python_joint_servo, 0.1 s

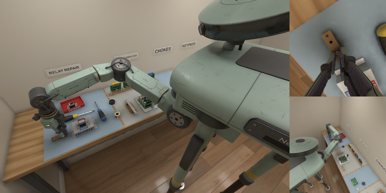R joints -5 107 -100 80 -72 84 37, 653 415 32, 1 -1 -100, 71 -70 1, 8. Torso joints 592. Base. Camera 66 419 637, 53 -56 -64, -71 -70 3
arm.servo_j([-0.088, 1.862, -1.750, 1.389, -1.259, 1.459, 0.643])
arm.gripper.move(0.008)
torso.move(0.592)
base.move(0.000, 0.000, 0.000)

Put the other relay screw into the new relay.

arm.servo_j([-0.090, 1.869, -1.744, 1.386, -1.253, 1.467, 0.643])
